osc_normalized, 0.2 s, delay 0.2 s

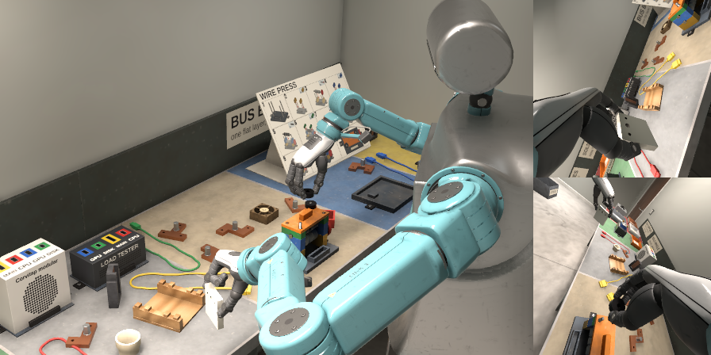R 390 -279 218, 0 0 -100, 71 71 0, 22, tips 15 27 124, 24 63 126, 6 64 125. L 458 152 192, 43 9 -90, -68 68 -26, 37, tips 15 -11 125, 15 -82 125, 6 -45 63. Base. Camera 32 1207 1002, 26 -86 -44, -95 -30 1

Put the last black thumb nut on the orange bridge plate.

[0.006, 0.026, -0.045, 0.000, 0.000, 0.000, 0.86, 0.000, 0.000, 0.000, 0.000, 0.000, 0.000, 0.000, 0.000, 0.000, 0.000, 0.000, 0.000, 0.000, 0.000, 0.000, 0.54, 0.000, 0.000, 0.000, 0.000, 0.000, 0.000, 0.000, 0.000, 0.000, 0.000, 0.000, 0.000]
